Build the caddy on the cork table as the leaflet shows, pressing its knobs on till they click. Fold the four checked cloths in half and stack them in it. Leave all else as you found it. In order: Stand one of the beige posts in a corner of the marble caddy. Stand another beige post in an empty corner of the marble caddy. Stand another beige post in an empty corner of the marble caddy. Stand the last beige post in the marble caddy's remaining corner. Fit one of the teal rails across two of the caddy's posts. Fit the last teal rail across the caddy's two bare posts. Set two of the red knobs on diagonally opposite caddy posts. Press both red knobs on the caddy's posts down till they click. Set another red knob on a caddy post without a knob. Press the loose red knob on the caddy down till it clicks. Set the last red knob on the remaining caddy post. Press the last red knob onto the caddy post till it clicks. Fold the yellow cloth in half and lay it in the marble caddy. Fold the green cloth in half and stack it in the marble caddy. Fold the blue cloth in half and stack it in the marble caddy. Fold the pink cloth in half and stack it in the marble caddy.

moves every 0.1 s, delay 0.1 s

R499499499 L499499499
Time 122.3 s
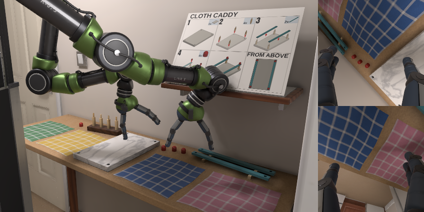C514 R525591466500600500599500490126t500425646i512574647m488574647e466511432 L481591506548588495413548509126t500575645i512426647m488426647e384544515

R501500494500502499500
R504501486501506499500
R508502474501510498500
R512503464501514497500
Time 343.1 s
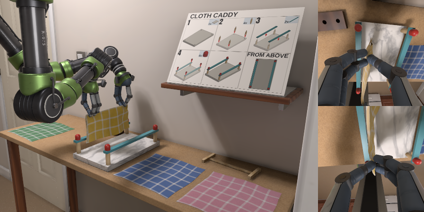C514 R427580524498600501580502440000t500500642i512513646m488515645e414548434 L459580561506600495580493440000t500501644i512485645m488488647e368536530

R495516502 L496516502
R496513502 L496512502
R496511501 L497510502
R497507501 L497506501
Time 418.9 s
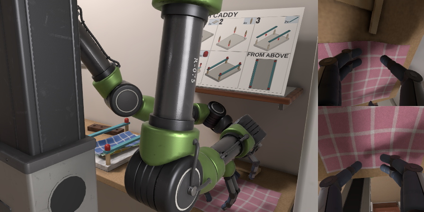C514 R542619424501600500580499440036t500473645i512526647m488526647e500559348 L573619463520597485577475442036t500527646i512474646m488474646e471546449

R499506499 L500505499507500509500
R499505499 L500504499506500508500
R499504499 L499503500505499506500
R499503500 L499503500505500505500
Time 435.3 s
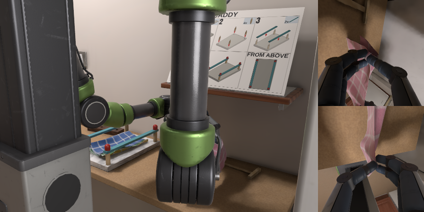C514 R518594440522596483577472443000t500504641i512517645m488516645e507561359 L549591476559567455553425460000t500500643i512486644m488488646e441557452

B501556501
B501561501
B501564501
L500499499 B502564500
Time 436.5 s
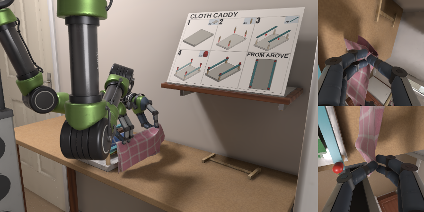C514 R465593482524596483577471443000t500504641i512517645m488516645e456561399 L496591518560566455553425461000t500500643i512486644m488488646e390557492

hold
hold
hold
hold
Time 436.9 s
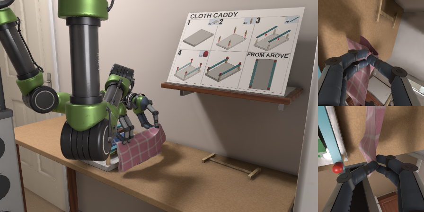C514 R466594481523596483577471443000t500504641i512517645m488516645e456561399 L496591517560566455553425461000t500500643i512486644m488488646e389557492

hold
hold
hold
hold
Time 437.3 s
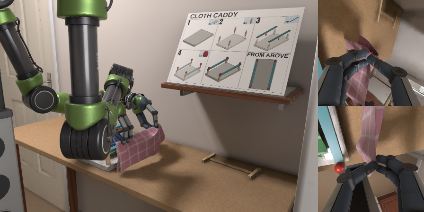C514 R465594481523596483577471443000t500504641i512517645m488516645e456561399 L496591518560566455553425461000t500500643i512486644m488488646e389557492

hold
hold
hold
hold
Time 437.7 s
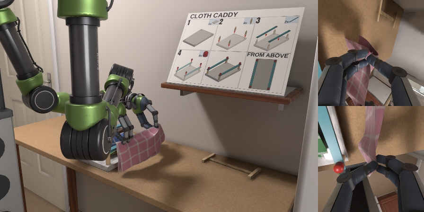C514 R465594481523596483577471443000t500504641i512517645m488516645e456561399 L496591518560566455553425461000t500500643i512486644m488488646e389557492

hold
hold
hold
hold
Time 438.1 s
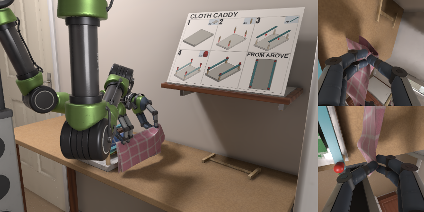C514 R465594481523596483577471443000t500504641i512517645m488516645e456561399 L496591518560566455553425461000t500500643i512486644m488488646e389557492

hold
hold
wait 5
R500497500501500501500 L500497500501500501500
R500494502 L500494501502500502500
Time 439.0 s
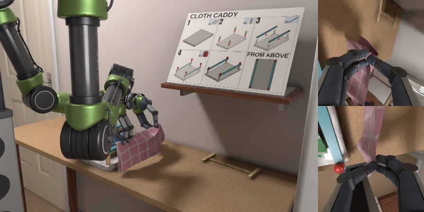C514 R465594481523596483577471443000t500504641i512517645m488516645e456561399 L496591518560566455553425461000t500500643i512486644m488488646e389557492

R501491503502500502500 L501491503503500504500
R501490504502500503500 L501490504504500505500
R501488504502500504500 L502488504504500506500
R501486505503500504500 L502486505505500506500
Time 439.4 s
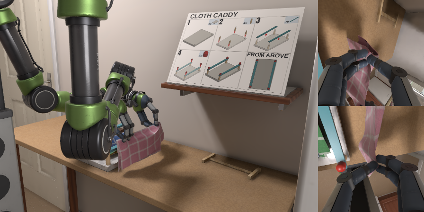C514 R466591482521597485578474443000t500504641i512517645m488516645e456561400 L496589519558570457556428459000t500500643i512486644m488488646e390557493

R502483507504501504500 L503484506506500507500
R502481509504501505500 L503482507507500509500
R502479510504500506500 L503480509508500511500
R502478511505500507500 L503479510509500512500
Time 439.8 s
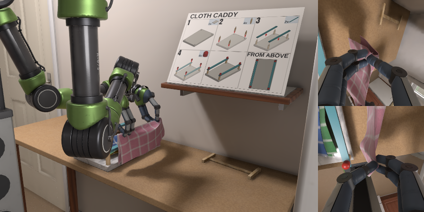C514 R466586485516598488579480441000t500504641i512517645m488516645e456561403 L497585521552577462561436454000t500500643i512486644m488488646e392556494

R501478513505500507500 L502479512510500513500
R500480513505500507500 L501480512511500514500
R500481512505500507500 L501481512510500514500
R500483511505500506500 L501483510509500512500
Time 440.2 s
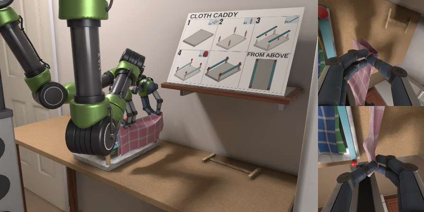C514 R467579489508599494580490441000t500504641i512517645m488516645e457561408 L498579525540587470570451448000t500500643i512486644m488488646e397553497

R500485509504500505500 L500486509508500511500
R499488508504500504500 L500487507507500509500
R499490507503500504500 L500489506506500508500
R499491506503500504500 L500490505505500507500
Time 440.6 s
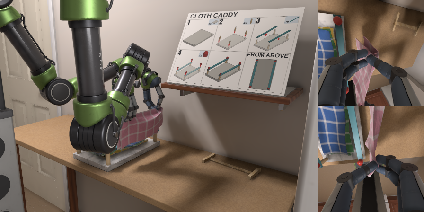C514 R467574493502600499580498440000t500504641i512517645m488516645e458561411 L498574529528594479575465444000t500500643i512486644m488488646e403551500

R499492505 L500492505505500506500
R499493504502500502500 L500493504504500505500
L500496502
hold
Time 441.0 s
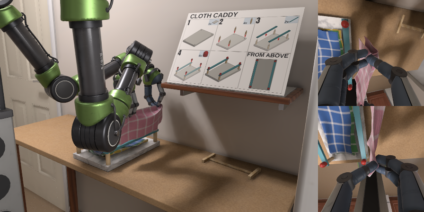C514 R467572495498600501580502440000t500504641i512517645m488516645e459561413 L498571531521597485578474442000t500500643i512486644m488488646e406549501

hold
hold
hold
hold
R500499499
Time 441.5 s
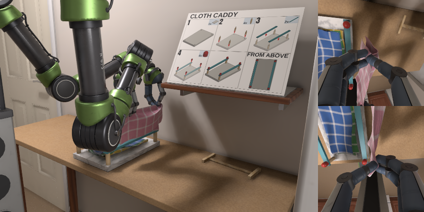C514 R467571495498600502580503440000t500504641i512517645m488516645e459561414 L498571531519597485578476442000t500500643i512486644m488488646e407548501

hold
hold
hold
R499500499
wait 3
R497499501500500501500 L497499501
R495499503 L495499503501500501500
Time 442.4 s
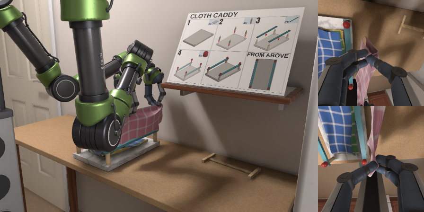C514 R467571495498600502580503440000t500504641i512517645m488516645e459561413 L498571531519597485578476442000t500500643i512486644m488488646e407548501

R493499505501500501500 L493499505
R491499506501500501500 L491499507502500502500
R490499507502500502500 L489500508502500503500
R488499508 L487500509503500504500
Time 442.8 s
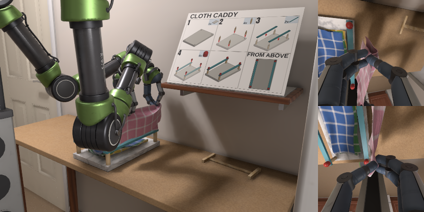C514 R465571497497600503580504440000t500504641i512517645m488516645e459561414 L496571533518597486578477442000t500500643i512486644m488488646e406548502

R486500510502500502500 L485500511503500504500
R484500512502500503500 L483499513503500504500
R482500515503500504500 L481500515504500505500
R480500516503500504500 L479501517504500506500
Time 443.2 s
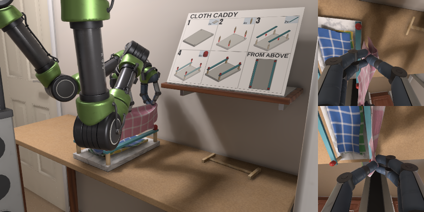C514 R461571500494600504580507440000t500504641i512517645m488516645e459561415 L492571536514598489579482441000t500500643i512486644m488488646e406548503

R479503516504500505500 L477504518505500507500
R480507514505500506500 L478508517505500507500
R485513510505500506500 L482513513505500507500
R490518506505500506500 L487518508505500506500
